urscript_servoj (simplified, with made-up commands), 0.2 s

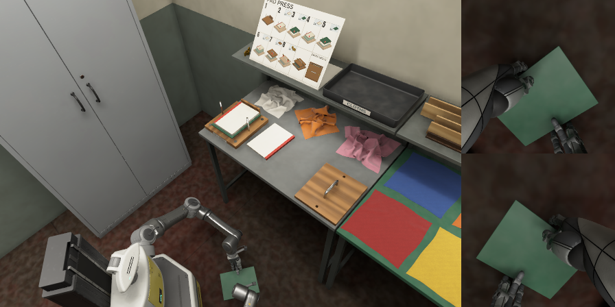R joints 52 33 -70 85 -105 60 -33, 526 48 87, -1 86 -51, -5 -51 -86, 21, tips 30 104 101, 28 155 105, 6 128 133, -19 154 109. L joints 42 47 -61 90 -101 62 -49, 526 84 87, -3 -86 -50, 0 -50 86, 21, tips 30 -105 101, 28 -155 105, 6 -128 133, -19 -157 106. Torso joints 48. Base. Camera 606 -621 2050, 2 65 -76, 97 -19 -14
right: servoj([0.9058, 0.5693, -1.2207, 1.4817, -1.8283, 1.0522, -0.5679])
right: rq_move(204)
right: set_thumb([0.030, 0.104, 0.101])
right: set_index([0.028, 0.155, 0.105])
right: set_middle([0.006, 0.128, 0.133])
right: set_ring([-0.019, 0.154, 0.109])
left: servoj([0.7286, 0.8201, -1.0622, 1.5754, -1.7600, 1.0827, -0.8632])
left: rq_move(204)
left: set_thumb([0.030, -0.105, 0.101])
left: set_index([0.028, -0.155, 0.105])
left: set_middle([0.006, -0.128, 0.133])
left: set_ring([-0.019, -0.157, 0.106])
set_torso([0.048])
set_base([0.000, 0.000, 0.0000])

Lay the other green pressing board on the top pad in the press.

right: servoj([0.8685, 0.5821, -1.1937, 1.4862, -1.7988, 0.9984, -0.6156])
right: set_thumb([0.030, 0.104, 0.102])
right: set_index([0.028, 0.154, 0.105])
right: set_ring([-0.019, 0.157, 0.105])
left: servoj([0.6931, 0.8219, -1.0333, 1.5587, -1.6994, 1.0468, -0.9307])
left: set_thumb([0.031, -0.104, 0.101])
left: set_index([0.029, -0.155, 0.105])
left: set_ring([-0.019, -0.157, 0.105])
set_base([0.000, 0.000, -0.0001])
